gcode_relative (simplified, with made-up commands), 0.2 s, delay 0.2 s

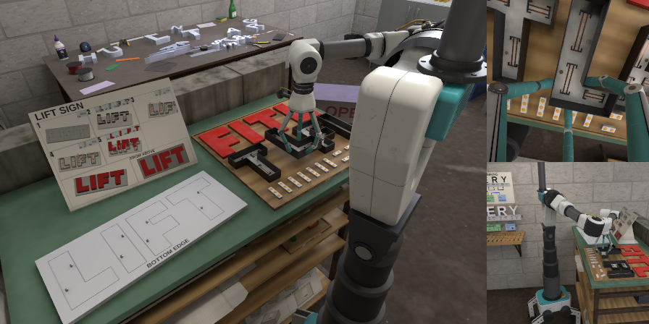R 362 -284 927, -1 0 -100, -48 -88 0, 53, tips 0 -32 198, 30 17 199, -28 17 198. Base. Camera -89 502 1549, 53 -60 -60, -76 -64 -3

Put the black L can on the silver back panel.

G91 G1 X0.4 Y4.5 Z5.0 A0.0 B0.0 C0.0 S38.1
